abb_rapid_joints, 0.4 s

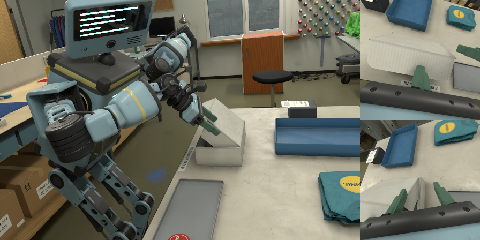R joints 123 53 -83 116 70 -63 56, 579 -170 1030, 61 33 -72, 29 -94 -19, 69. L joints 145 7 -100 110 -105 85 107, 483 -34 1029, 62 3 -78, 4 -100 0, 0. Torso joints 382. Base. Camera 787 -1050 1412, -32 87 -36, 95 30 -12
T_ROB_R: MoveAbsJ [122.9,52.8,-82.9,116.2,70.0,-62.7,56.1], vmax, fine, tool0;
T_ROB_R: g_MoveTo 68.6;
T_ROB_L: MoveAbsJ [145.4,6.8,-99.9,110.4,-104.7,85.1,107.4], vmax, fine, tool0;
T_ROB_L: g_MoveTo 0.0;
Set_torso [381.5];
Set_base [0.0,0.0,0.0];

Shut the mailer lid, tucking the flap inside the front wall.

T_ROB_R: MoveAbsJ [121.0,40.7,-81.2,97.3,89.0,-64.6,37.8], vmax, fine, tool0;
T_ROB_R: g_MoveTo 92.2;
T_ROB_L: MoveAbsJ [145.3,6.8,-100.0,110.4,-104.8,85.0,107.5], vmax, fine, tool0;
T_ROB_L: g_MoveTo 0.4;
